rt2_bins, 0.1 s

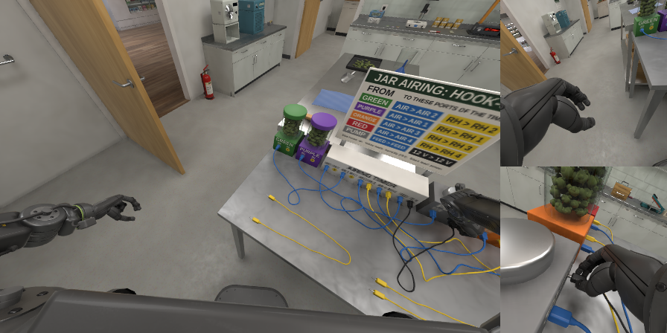R 411 -730 49, 29 -20 -93, -56 -83 0, 8, tips 11 30 104, 20 49 106, 6 52 104, -9 36 47, -19 35 43. L 334 401 140, 3 -37 -93, -100 -8 0, 21, tips 12 -22 105, 20 -56 106, 5 -56 105, -8 -34 56, -18 -33 50. Base. Head 4 50. Camera 127 6 657, 64 4 -77, 7 -100 0

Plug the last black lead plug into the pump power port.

0 130 128 127 126 126 126 255 128 128 127 128 128 128 128 128 128 128 128 128 128 128 128 128 128 128 128 128 128 188 128 128 128 128 128 128 128 128 128 128 128 128 128 128 128 128 128 128 128 128
